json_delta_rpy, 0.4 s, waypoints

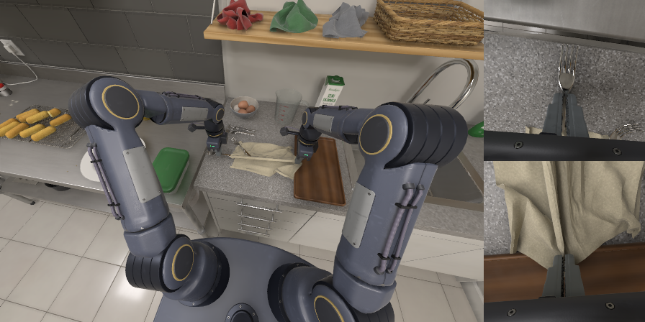R 520 -129 44, 0 0 -100, 100 1 0, 2. L 504 211 33, 0 -1 -100, 100 5 0, 5. Base. Head 11 54. Camera 46 15 635, 58 12 -81, 20 -98 0

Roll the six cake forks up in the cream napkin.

{"right": {"position": {"x": -0.4, "y": -3.1, "z": 0.5}, "rotation": {"roll": -0.4, "pitch": 0.0, "yaw": -0.1}, "grip": 0.00}, "left": {"position": {"x": 0.2, "y": 5.5, "z": 0.3}, "rotation": {"roll": 0.4, "pitch": 0.0, "yaw": 0.1}, "grip": 0.02}, "base": {"forward": 0.0, "left": 0.2, "turn_left": 0.0}}
